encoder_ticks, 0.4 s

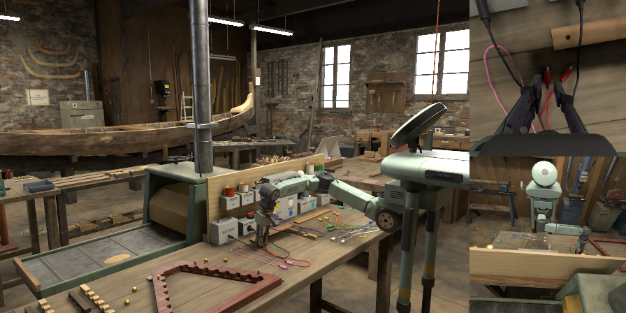R joints 4 108 -90 92 94 -92 98, 674 359 45, 23 -4 -97, -18 -98 0, 23. Torso joints 588. Base. Camera -392 1554 698, 71 -68 -16, -70 -72 -2
2094,3271,1028,3092,3122,1004,3160,23,588,0,0,2048

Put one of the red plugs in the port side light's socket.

2095,3248,1013,3105,3098,1019,3170,23,588,0,0,2048
